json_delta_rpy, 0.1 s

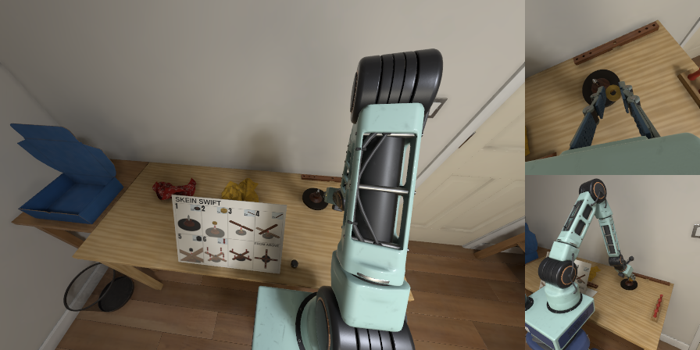R 518 -115 129, 63 -10 -77, -15 -99 0, 31. Base. Camera 0 144 780, 68 8 -72, 11 -99 0

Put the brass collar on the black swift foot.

{"arm": {"position": {"x": 7.5, "y": 3.9, "z": 0.2}, "grip": 0.00}}
